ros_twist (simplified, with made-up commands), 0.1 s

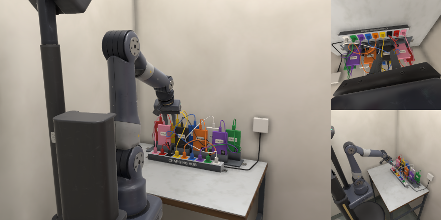R 484 -47 228, 50 0 -87, -4 100 -2, 26. Base. Camera -804 -391 590, 94 27 -22, 27 -96 -1

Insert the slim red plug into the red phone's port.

twist: {linear: {x: -0.128, y: -0.198, z: -0.015}, angular: {x: 0.02, y: 0.05, z: -0.30}}
gripper: {position: 0.026}
cmd_vel: {linear: {x: 0.000, y: 0.000}, angular: {z: 0.00}}
